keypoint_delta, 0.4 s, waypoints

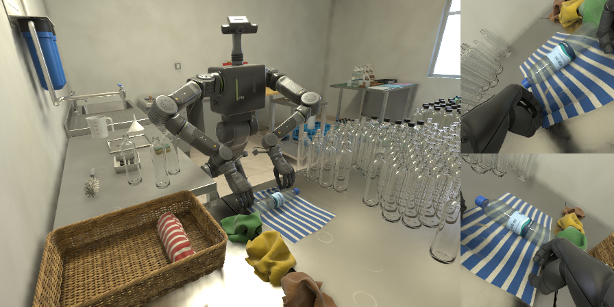R 46 590 890, 16 99 6, 53 -3 -85, 24, tips 16 28 123, 21 68 125, 4 67 124, -12 69 121, -27 71 109. L 217 592 1011, 1 100 -2, -53 2 85, 5, tips 16 -41 120, 20 -59 123, 4 -64 123, -13 -63 121, -27 -65 109. Base. Camera 604, -2 38 93, 100 4 0

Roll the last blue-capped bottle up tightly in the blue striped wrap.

R502503496511500482486502523t503532489i499482495m500493499r500494500l500493500 L503502495503499497498500506t500492498i500505499m500504500r500502500l500502500 B500500500
